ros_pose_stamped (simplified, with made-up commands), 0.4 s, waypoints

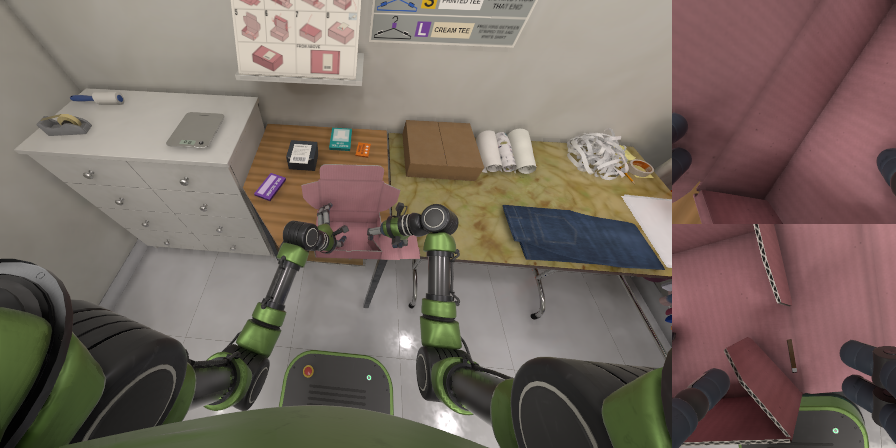R 525 -113 816, 22 17 -96, -2 -98 -18, 67, tips 0 -42 146, 12 42 147, -12 43 147. L 586 52 803, 85 -19 -50, -52 -50 -69, 114, tips 0 66 145, 12 -65 146, -12 -64 147. Base. Camera 99 7 1543, 55 5 -84, 9 -100 0
right_pose: {position: {x: 0.5255, y: -0.1135, z: 0.8161}, orientation: {x: -0.990, y: 0.022, z: -0.108, w: 0.091}}
right_gripper: {position: 0.0671}
right_thumb: {thumb_x: 0.0000, thumb_y: -0.0420, thumb_z: 0.1457}
right_index: {index_x: 0.0115, index_y: 0.0417, index_z: 0.1469}
right_middle: {middle_x: -0.0115, middle_y: 0.0428, middle_z: 0.1466}
left_pose: {position: {x: 0.5855, y: 0.0522, z: 0.8033}, orientation: {x: -0.727, y: 0.469, z: -0.471, w: 0.172}}
left_gripper: {position: 0.1137}
left_thumb: {thumb_x: 0.0000, thumb_y: 0.0662, thumb_z: 0.1452}
left_index: {index_x: 0.0115, index_y: -0.0649, index_z: 0.1461}
left_middle: {middle_x: -0.0115, middle_y: -0.0642, middle_z: 0.1469}
base: {forward: 0.0000, left: 0.0000, turn_left: 0.000}

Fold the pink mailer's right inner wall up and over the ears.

right_pose: {position: {x: 0.5242, y: -0.1808, z: 0.8245}, orientation: {x: -0.954, y: 0.121, z: -0.147, w: 0.230}}
right_gripper: {position: 0.0614}
right_thumb: {thumb_x: 0.0000, thumb_y: -0.0397, thumb_z: 0.1459}
right_index: {index_x: 0.0115, index_y: 0.0382, index_z: 0.1469}
right_middle: {middle_x: -0.0115, middle_y: 0.0388, middle_z: 0.1466}
left_pose: {position: {x: 0.5829, y: 0.0512, z: 0.7885}, orientation: {x: -0.726, y: 0.474, z: -0.464, w: 0.182}}
left_gripper: {position: 0.1256}
left_thumb: {thumb_x: 0.0000, thumb_y: 0.0931, thumb_z: 0.1329}
left_index: {index_x: 0.0115, index_y: -0.0653, index_z: 0.1465}
left_middle: {middle_x: -0.0115, middle_y: -0.0644, middle_z: 0.1467}
base: {forward: -0.0002, left: 0.0000, turn_left: 0.000}
